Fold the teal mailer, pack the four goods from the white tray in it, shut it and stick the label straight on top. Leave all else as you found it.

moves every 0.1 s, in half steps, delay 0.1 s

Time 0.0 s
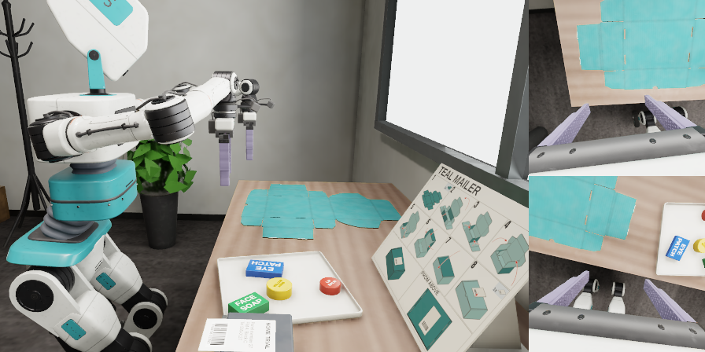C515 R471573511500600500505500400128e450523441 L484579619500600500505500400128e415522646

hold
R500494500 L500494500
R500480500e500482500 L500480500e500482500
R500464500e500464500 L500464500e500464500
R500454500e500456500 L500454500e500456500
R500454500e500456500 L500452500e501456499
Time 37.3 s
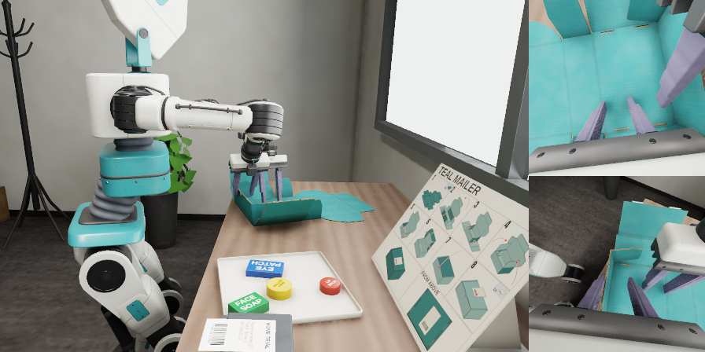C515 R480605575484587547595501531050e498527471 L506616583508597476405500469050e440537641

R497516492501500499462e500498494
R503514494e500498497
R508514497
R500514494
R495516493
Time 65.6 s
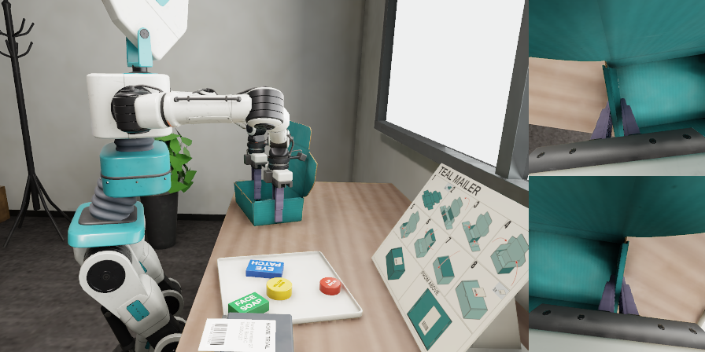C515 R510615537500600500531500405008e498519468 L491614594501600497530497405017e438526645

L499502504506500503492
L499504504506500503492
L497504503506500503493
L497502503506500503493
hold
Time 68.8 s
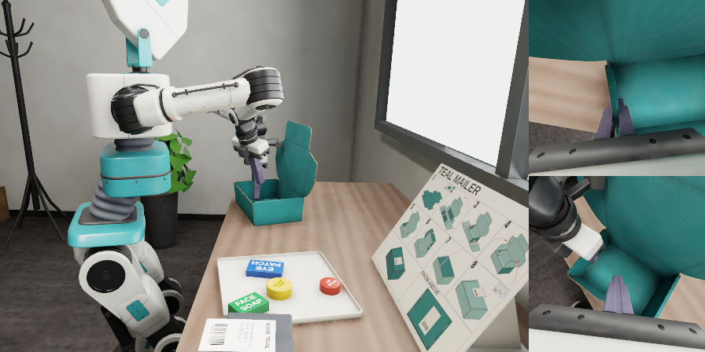C515 R493590569524587542577509437000e498510473 L491614595500600500530500405009e439526644

R451490591531458472500e505534530
R455496581527462476500e504544528
R466510564522470479500e504548522
R479522540514480485500e502548515
R492532517e500542506
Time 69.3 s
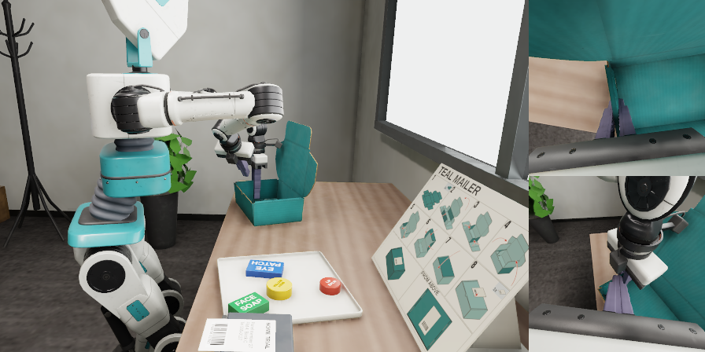C515 R481590590522568569595501469000e499521481 L491614595500600500530500405009e439526644

R500534503e500534500
R501528499e499524501
R501524499e500520497 L499500501
R503534497e499520501 L497500506
R503538497e499518504 L498500509
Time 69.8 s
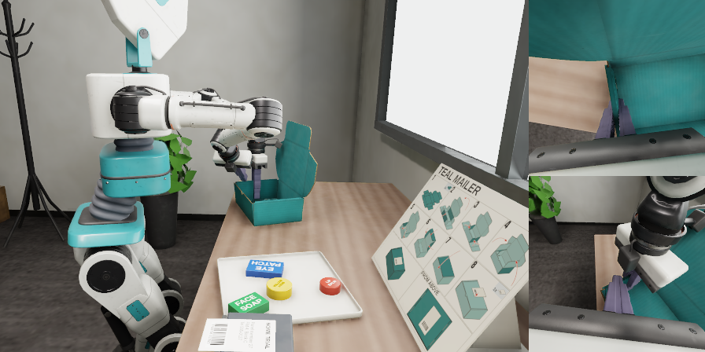C515 R480595592522565572596500471000e498527480 L491614595500600500530500405009e439526644

R501538496494502503500e499512507
L498500509501500501504
hold
hold
hold
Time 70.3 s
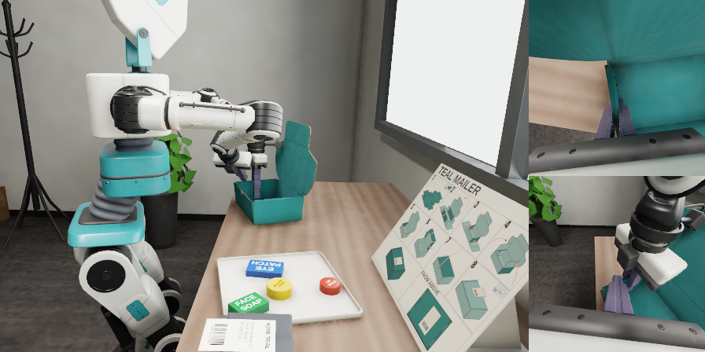C515 R480595592523564574596500471000e498527480 L491615595500600499530499405013e438526645

hold
hold
hold
hold
R503528494 L499500504501500501513
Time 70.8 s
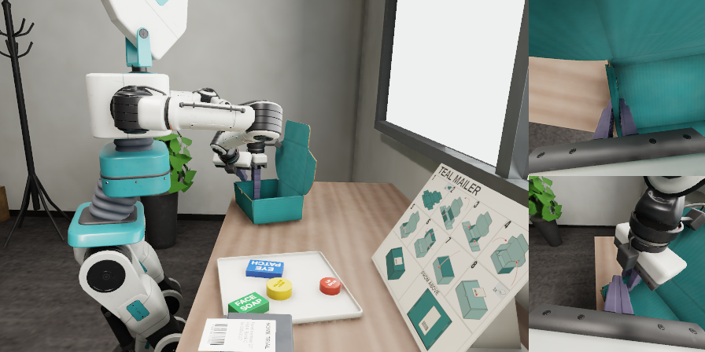C515 R480595592523564574596500471000e498528480 L491615595500600499530499405013e438526645

R503514494 L500500503
R501496496 L500500500
R500474497 L500500500
R509460484493506505524
R525468458486518512500e498444485 L501500499
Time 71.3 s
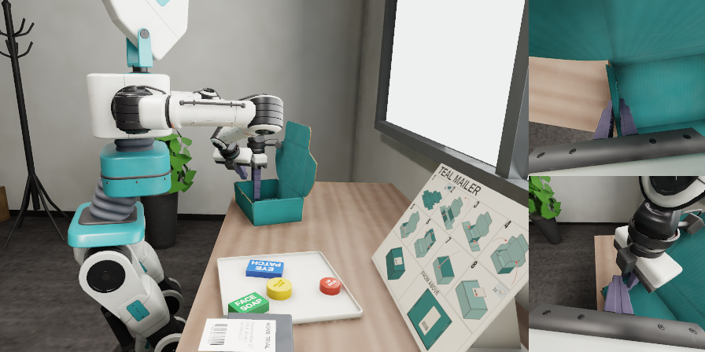C515 R481591591522567571595501470000e499524480 L491615595499600500530500405013e439526644

R538488435480530519500e498442473
R546502417476536526500e494446465
R549508409471540528500
R549510406471542528500
R547512405471542528500
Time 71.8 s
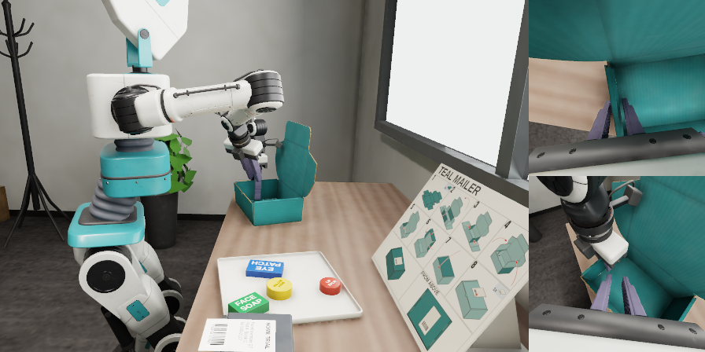C515 R492590571524585547580510441024e498509472 L491614595499600500530500405026e439526644

R547510405471540528500
R544508405470540529500e493484475
R543508406470542529500e495488482
R542508408471542528500e496496483
R540506406471542528500
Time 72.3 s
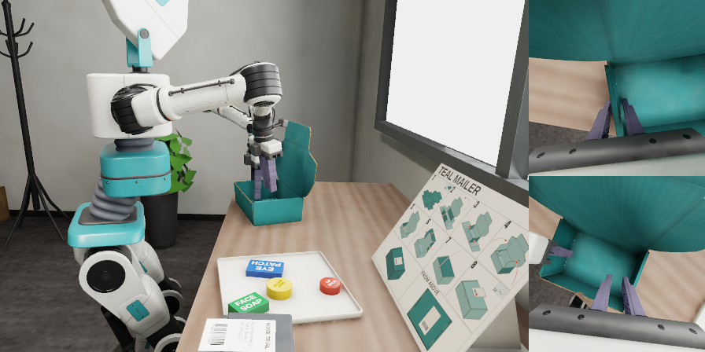C515 R505592545511598514547507412024e496505463 L491615595499600500530500405026e439526644

R530502429477530522500 L500500500
R513502468489514512500
hold
R500500500
hold
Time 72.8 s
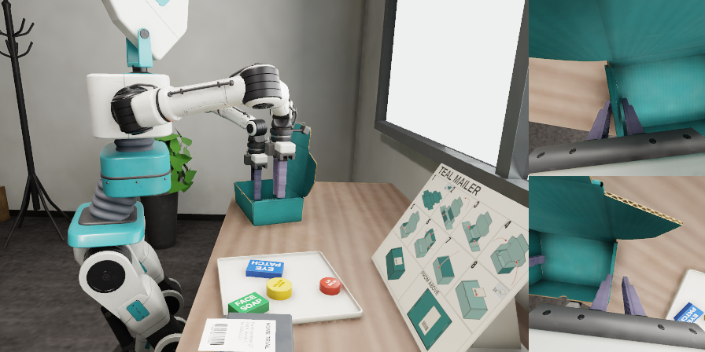C515 R510592533499600500530501405024e496506461 L491615595499600500530500405026e439526644

L500480500500500500497
L499442499
L496416499
L496412499500500500500e489452509
L496434507
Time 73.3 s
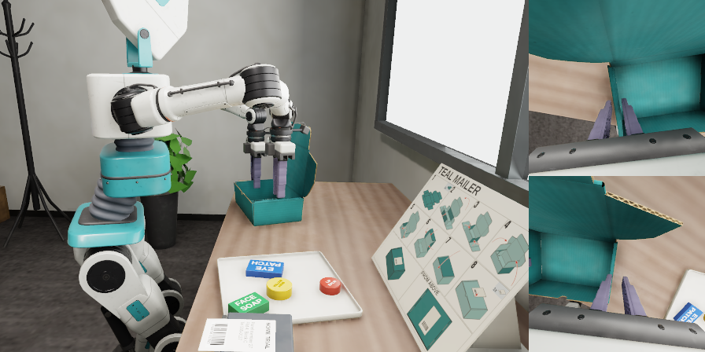C515 R510592533499600500530500405024e496507461 L490599595500600500530500405023e437518646

L492468517500500500500
R500508500 L494498519
R499526499500500497500 L498516511
R499532499 L500522503
R499526499 L500520500
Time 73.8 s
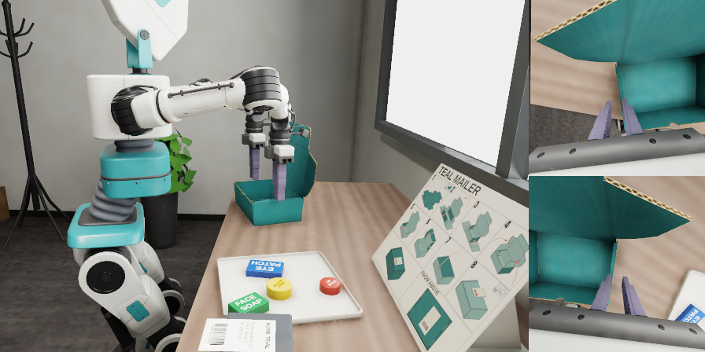C515 R510596532500600500530500405024e496508461 L489597598500600500530500405023e434517648

R500518500e502498504 L500516500
R500520500e503504508 L499522501
R499526499e503510506 L499528501
R500534497 L499534501
R500536497 L499536501
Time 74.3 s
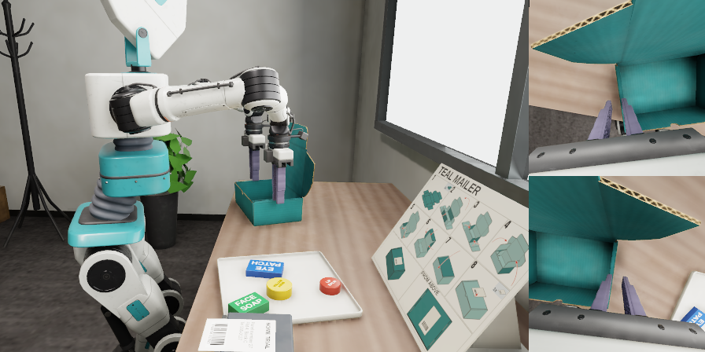C515 R510597533501600501530501405024e496508462 L489597598502600499530499405023e434518648

R500536497496500502500
hold
hold
hold
R500504497 L500504503
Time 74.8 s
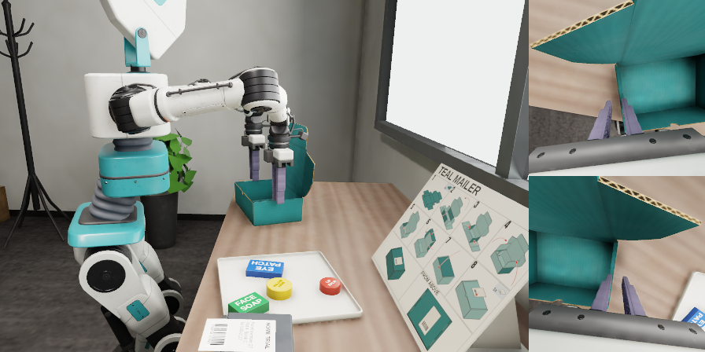C515 R510597533501600502530501405023e496509462 L489597598502600499530498405023e434518648

R503476494 L499474504503500503513
R498460482497502497500 L496448513
R493458461500506494540 L488436525
R490482437500512494540 L480448542
R488502418500514494540e473492423 L478460556
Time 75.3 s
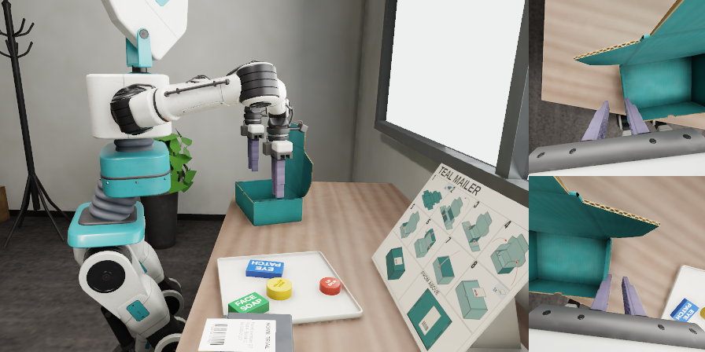C515 R509590524503600500525499403024e493505452 L487586603501600500530500405036e429513652

R485510410500514494540e466498416 L474462560
R484510409500516494540e460506414 L473460562
R485512407500516494526e453514413 L473462562
R485514407500516492500e446518414 L473462562
R484514406500516492500e437524418 L473462565
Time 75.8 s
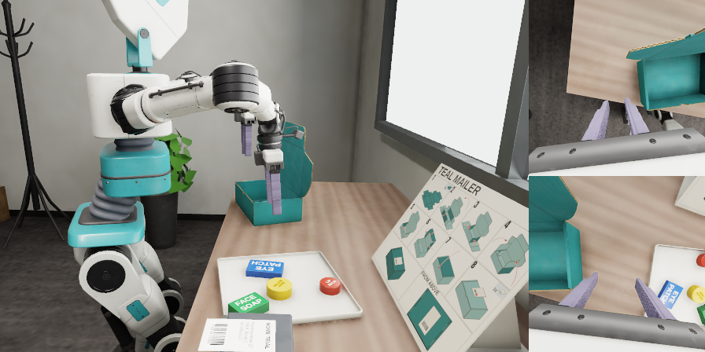C515 R506593501509600500513499401086e484506433 L480576619501600500530500405036e418511659

R484512406498516493500 L474466558
R485512407500516494500 L484480535
R485512407500516494500
R484514406498516493500 L501500501
R484514406498514493500
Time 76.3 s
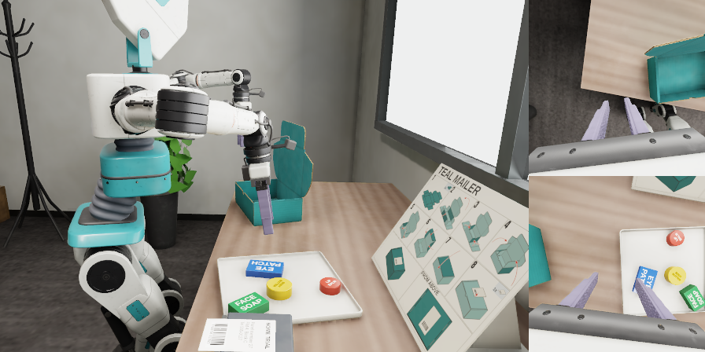C515 R501596475516599499497500400086e463516410 L476570628501600500530500405036e408510662

R484512406498516493500
R485510413500516494500
R491508445
R498504482499502499500
hold
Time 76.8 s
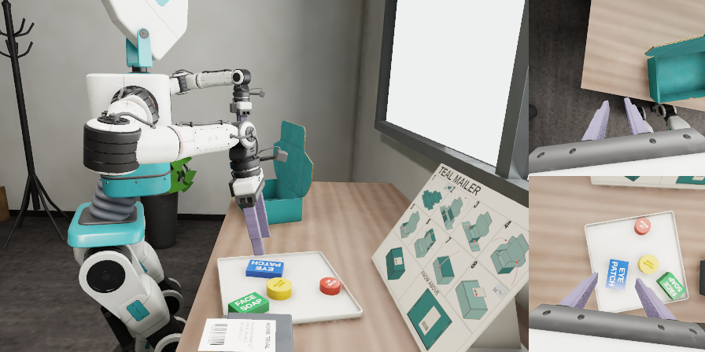C515 R498599455521598498486501401086e436529399 L476570629501600500530500405036e409510662

hold
R507520498499502501497
R514538497499504501496
R515540498
R508536500
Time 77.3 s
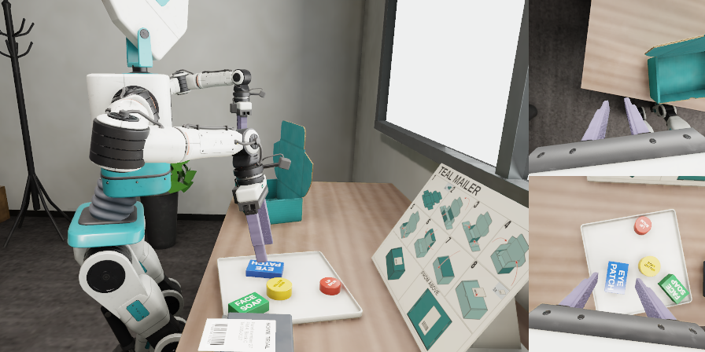C515 R501605455520598496484499401082e440527400 L476570629500600500530500405036e409510662

R504534498501500499497
R501534499
R500532500500500500497
R500530500
R500518500500500500497
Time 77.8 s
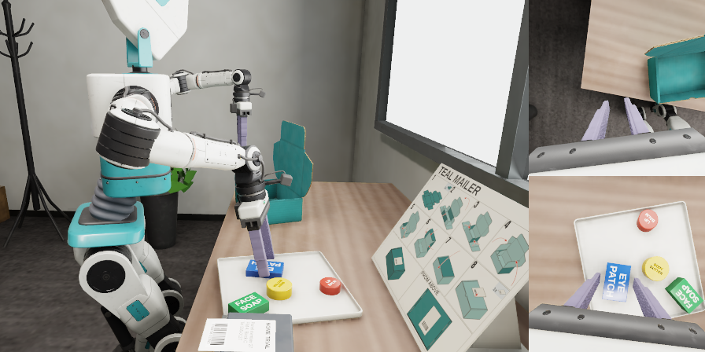C515 R501614455520598496484500401076e443526401 L476570629501600500530500405036e409510662

hold
R499500501
R499500501500500500497
hold
R500500500500500500497
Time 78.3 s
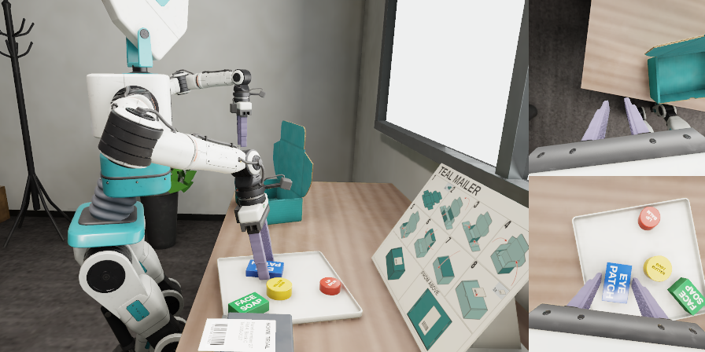C515 R501615455520598496484500401070e444526401 L476570629500600500530500405036e409510662

hold
R500500500500500500497
hold
R500500500500500500497
hold
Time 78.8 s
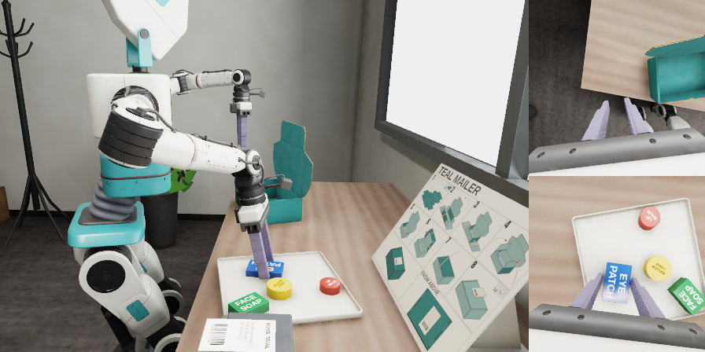C515 R501615455520598496484500401061e444526401 L476570629500600500530500405036e409510662

R500500500500500500497
hold
R500500500500500500497
hold
R500500500500500500497
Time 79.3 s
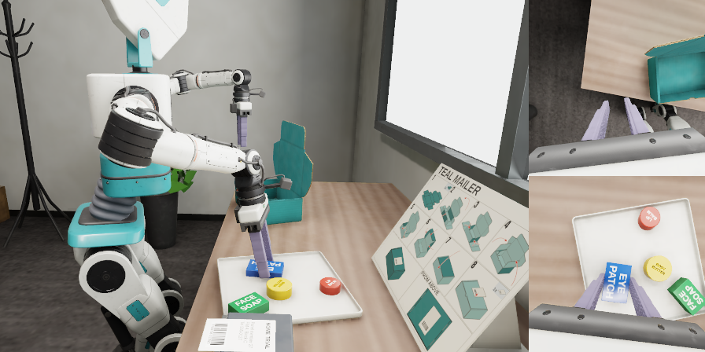C515 R501615455520598496484500401055e444526401 L476570629500600500530500405036e409510662

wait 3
R500470500
R502440504
R502432521500498500500
R502440542500496500500
R504448569500492500500
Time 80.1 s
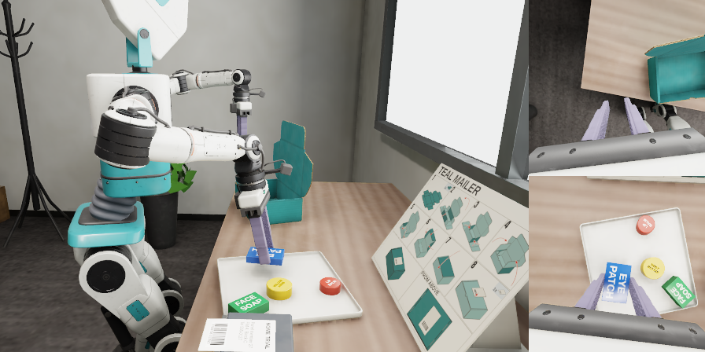C515 R501603458521598497485500401055e444525401 L476570629501600500530500405036e409510662

R504454590500490500500
R505456600500490500500 L500500500
R507456602500488500500
R507458602500488500500
R506458603501490501500
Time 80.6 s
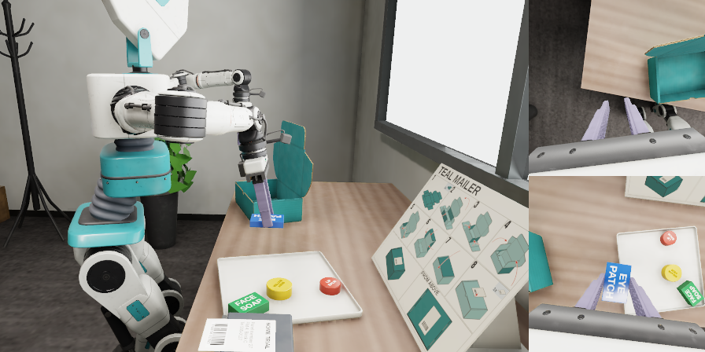C515 R502591481521598498494499400055e465516411 L476570629500600500530500405036e409510662

R504458602501490501500
R504460602501488499500
R505468600501488499500
R505476600501488501500
R505486597501488501500e542478590
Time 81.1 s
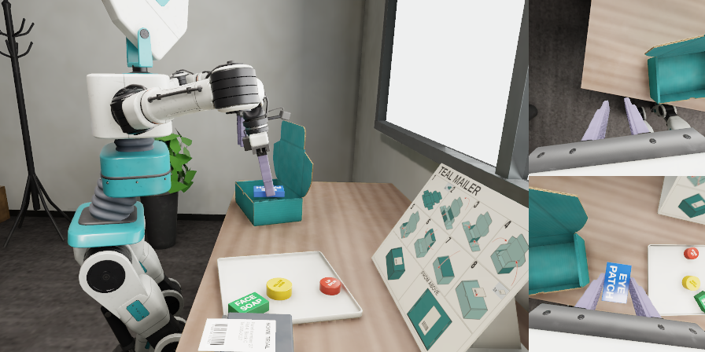C515 R503581509521598500504499400055e485506435 L476570629500600500530500405036e409510662

R505496597501490499500e535480589
R507506596501490499500
R505514595501490499500
R504518593503490500500
R505520592503490500500
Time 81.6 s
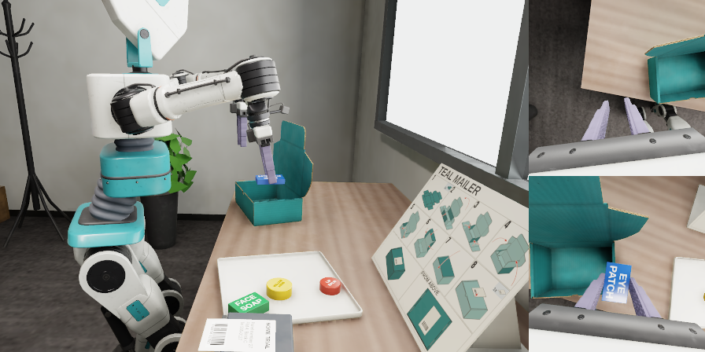C515 R504581539521598502515499401055e496504466 L476570629500600500530500405036e409510662

R505522592501490499500
R507520593501490499500e502510589
R507520593501490499500e496510586
R507520593501490499500e492516585
R505520592500490500500
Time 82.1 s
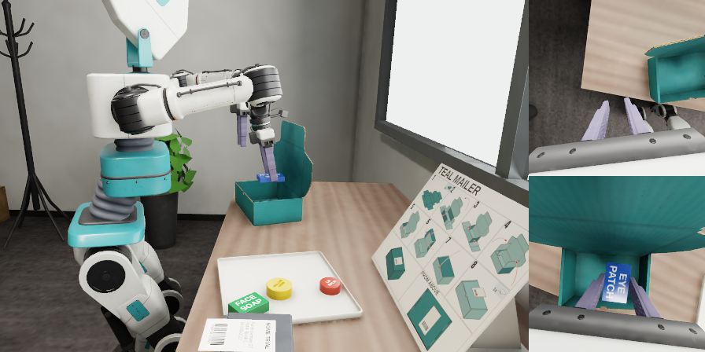C515 R505587565520598504524499403055e496508491 L476570629500600500530500405036e409510662

R505518586501490499500
R503512552
R504504517
hold
hold
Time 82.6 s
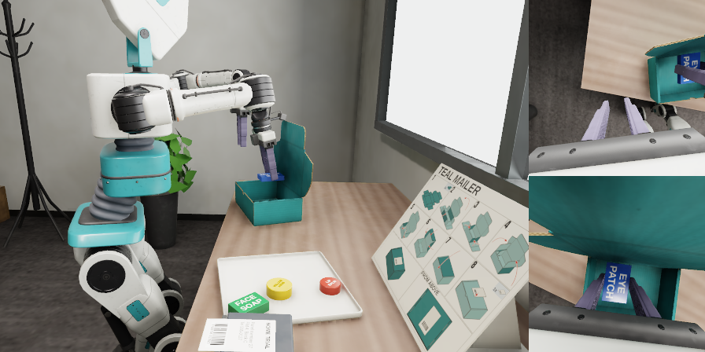C515 R506590579520598505529499404055e493512502 L476570629500600500530500405036e409510662

hold
R500498500
hold
R500498500
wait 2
R501524501501498501500
R503550503
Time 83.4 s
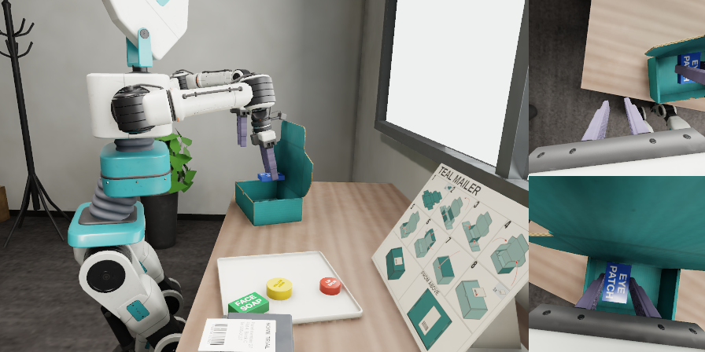C515 R506590579521598506529499404055e493511501 L476570629500600500530500405036e409510662

R504566501
R501570501e499532510
R499566501
R500558500500500500500
R500542500
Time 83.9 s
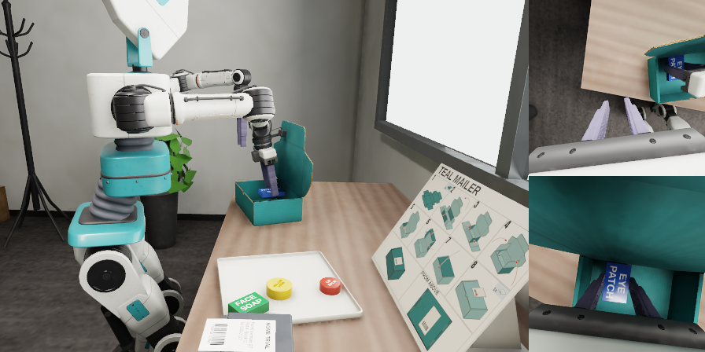C515 R507608580520598506530500405055e493522504 L476570629501600500530500405036e409509662

R500526500
R499520499
R500518500500500500512
R500510500
hold
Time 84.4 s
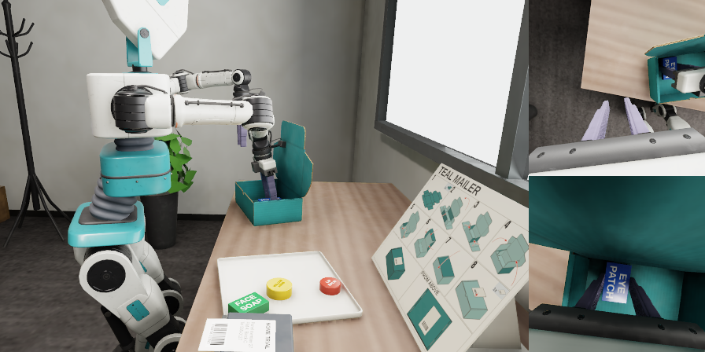C515 R507615580520598506530500405055e493526504 L476570629500600500530500405036e409509662

hold
hold
hold
R500462500
R500422500e504452493 Le500502500
R500408500e502446491
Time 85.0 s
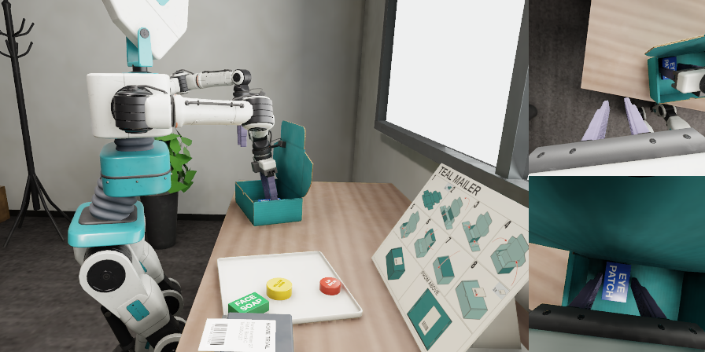C515 R507610580520598506530500405067e494521503 L476570629500600500530500405036e409510662

R500414494e502454486
R502426474499504501500e506458470
R501440452499508501521e510462454
R501456425500512500500e513466430
R500470402500514500500e513472409
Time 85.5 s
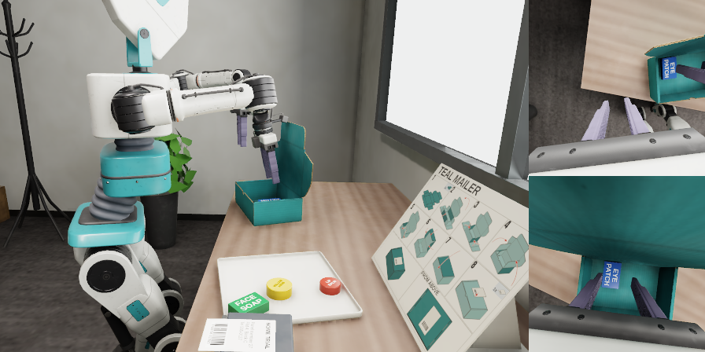C515 R507590574520598506527500404067e495511496 L476570629501600500530500405036e409510662

R501478392500516500500e509478402
R501478390499516501500e502482404
R501478390499516501500e493480404
R501478390499516501500
R501478390497516500500
